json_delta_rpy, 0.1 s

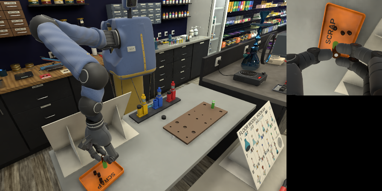R 891 -508 107, -1 0 -100, -85 -53 1, 5, tips 0 -15 158, 15 13 160, -15 14 160. Base. Camera 1379 -538 640, -80 37 -48, 44 89 -5

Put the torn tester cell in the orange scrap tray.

{"arm": {"position": {"x": 0.1, "y": -1.4, "z": -11.9}, "grip": 0.00}}
